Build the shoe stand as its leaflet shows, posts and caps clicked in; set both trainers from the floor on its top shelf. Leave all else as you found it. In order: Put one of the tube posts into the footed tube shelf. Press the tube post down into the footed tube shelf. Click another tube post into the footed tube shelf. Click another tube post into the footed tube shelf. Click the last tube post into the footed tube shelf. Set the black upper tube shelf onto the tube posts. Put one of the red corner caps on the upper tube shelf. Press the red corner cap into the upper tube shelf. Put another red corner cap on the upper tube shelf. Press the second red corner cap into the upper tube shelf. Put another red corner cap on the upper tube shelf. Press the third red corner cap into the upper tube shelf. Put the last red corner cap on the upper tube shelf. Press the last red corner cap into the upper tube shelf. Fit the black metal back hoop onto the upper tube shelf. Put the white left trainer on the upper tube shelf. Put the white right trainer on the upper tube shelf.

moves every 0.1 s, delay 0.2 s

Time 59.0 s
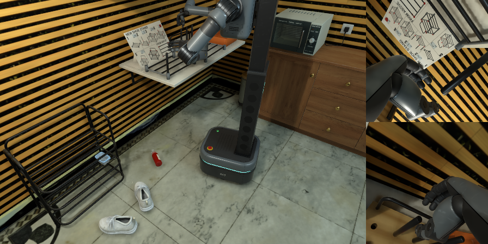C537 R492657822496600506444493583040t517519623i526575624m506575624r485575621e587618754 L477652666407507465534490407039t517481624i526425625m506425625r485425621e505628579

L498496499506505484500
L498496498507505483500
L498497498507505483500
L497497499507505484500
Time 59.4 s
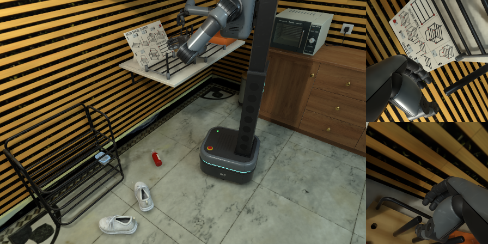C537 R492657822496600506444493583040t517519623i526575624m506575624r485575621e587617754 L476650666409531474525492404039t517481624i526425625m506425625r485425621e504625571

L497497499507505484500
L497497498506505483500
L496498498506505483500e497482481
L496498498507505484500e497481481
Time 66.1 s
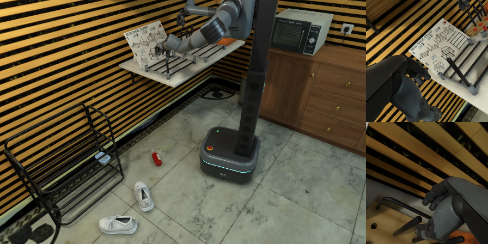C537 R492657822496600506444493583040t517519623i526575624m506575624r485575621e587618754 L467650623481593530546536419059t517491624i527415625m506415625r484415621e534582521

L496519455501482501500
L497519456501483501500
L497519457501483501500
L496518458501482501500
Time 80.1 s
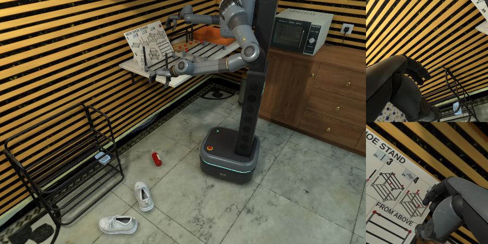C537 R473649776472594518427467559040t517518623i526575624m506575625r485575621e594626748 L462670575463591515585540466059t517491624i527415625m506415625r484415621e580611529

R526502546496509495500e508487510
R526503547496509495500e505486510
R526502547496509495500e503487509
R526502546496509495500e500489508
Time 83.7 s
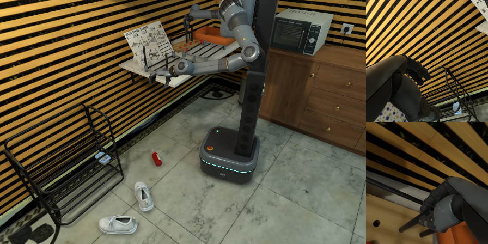C537 R505669834497600507453493588006t516537624i525559625m506560625r485575621e591617755 L462670575463591515585540466059t517491624i527415625m506415625r484415621e580611529

R500465500t502506498i500496498m500498498
R500464498t502509497i500494498m500496497e506487508
R498464492500499500500t502512496i499492498m500494497
R495468481500496500500t502514495i499491497m500494497
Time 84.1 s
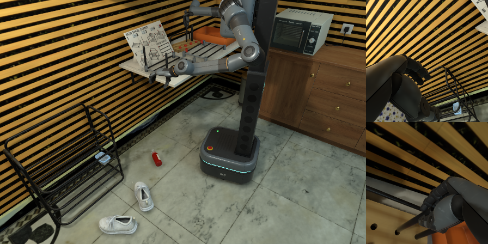C537 R505659834497600507453492588008t517536624i525560625m506561625r485575621e593615757 L462670575463591515585540466059t517491624i527415625m506415625r484415621e580611529

R490481466500493500500
R487493454499490500500
R486499449499489500500
R485499448500489500500
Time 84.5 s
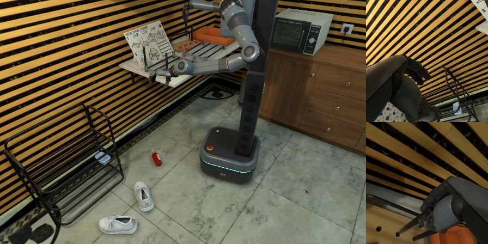C537 R503646826496600507448492585007t517536624i525559625m506560624r485575621e597612758 L462670575463591515585540466059t517491624i527415625m506415625r484415621e580611529

R484500448500489500500e506504497
R483501448499488500500
R482500450499488500500
R479500450499487500500
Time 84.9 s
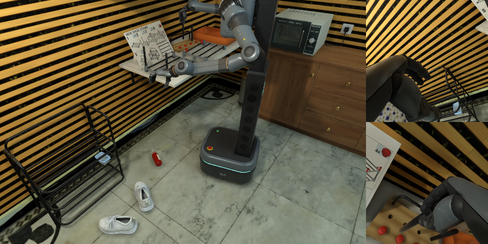C537 R496646803495600506434492575007t517536624i525559625m506560624r485575621e601615756 L462670575463591515585540466059t517491624i527415625m506415625r484415621e580611529

R476499452500487500500
R474500453500487500500
R475504456500488500500
R478508460499491500500
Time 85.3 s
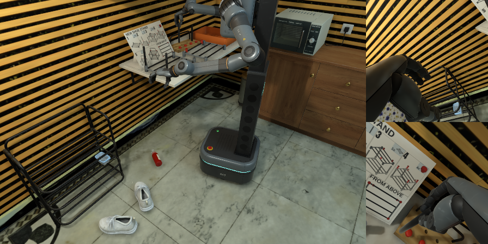C537 R487646781494600505421492561007t517536624i525559625m506560624r485575621e599618755 L462670575463591515585540466059t517491624i527415625m506415625r484415621e580611529

R484514471499495500500
R490517482
R495512491500499500500
hold
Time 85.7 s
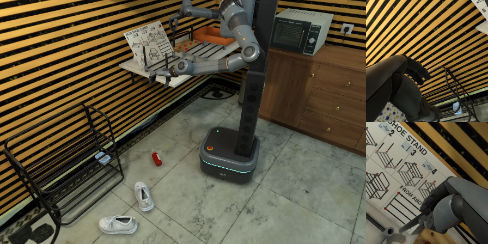C537 R478650764494600504414493550007t517536624i525559625m506560624r485575621e591621752 L462670575463591515585540466059t517491624i527415625m506415625r484415621e580611529

hold
hold
hold
R500505500497500500500
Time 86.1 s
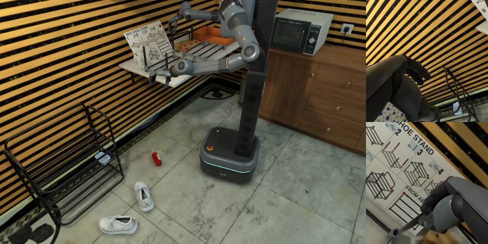C537 R477653761494600504413493549007t517536624i525559625m506560624r485575621e590623751 L462670575463591515585540466059t517491624i527415625m506415625r484415621e580611529

R500509499495500500500
R500510499496500500500
R500508500
R500508500
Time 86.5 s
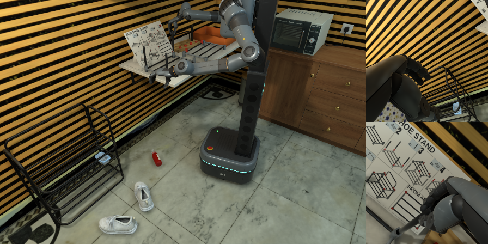C537 R477655761494600500413495549007t517536624i525559625m506560624r485575621e591623751 L462670575463591515585540466059t517491624i527415625m506415625r484415621e580611529

R500508500
R500510500
R500511500e501500500
R500508500
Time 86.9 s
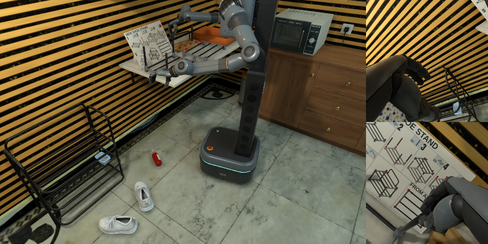C537 R476659761494600499413496549007t517536624i525559625m506560624r485575621e591624750 L462670575463591515585540466059t517491624i527415625m506415625r484415621e580611529

hold
hold
hold
R500501500t500501500i500499500m500499500
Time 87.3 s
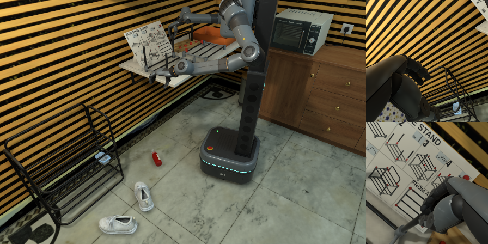C537 R476662761494600499413496549007t517536624i525559625m506560624r485575621e591624750 L462670575463591515585540466059t517491624i527415625m506415625r484415621e580611529

R500504500t500501500i500499500m500499500
R498507500502501503500t500499500i500501500m500501500r500501500
R497510500504501506500t500499500i500501500m500502500r500502500
R496515500506500508500t500499500i500502500m500503500r500503500
R495517501508500510500t500498500i500503500m500503500r500504500
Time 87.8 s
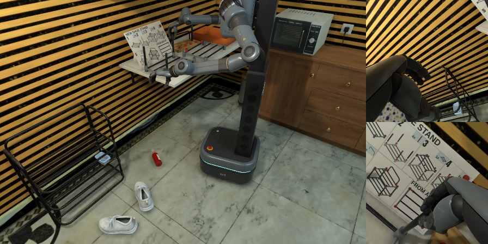C537 R476664761491600501414492550010t517534624i525560625m506561624r485576621e591625749 L462670575463591515585540466059t517491624i527415625m506415625r484415621e580611529

R496519500508501510500t500490499i501508499m500509500r499508500
R498520500507501508500t501484498i501513499m500513500r499513500
R500520499505500506500t501477498i502516500m500517500r499516500
R501518499503500504500t500482499i502517500m500517500r499517500
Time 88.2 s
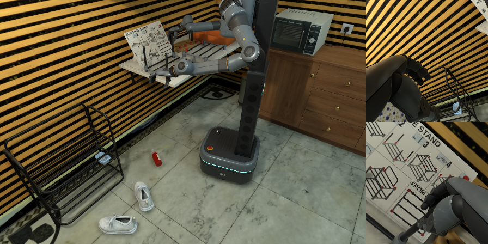C537 R473671762478597512416475549022t517528624i525565625m506568624r484582621e595631743 L462670575463591515585540466059t517491624i527415625m506415625r484415621e580611529

R501515500501500502500t499490500m500510500r499510500
R502515500t499497501m500504500r500503500
R502520500i500502500r500497500
R503523501r500496500
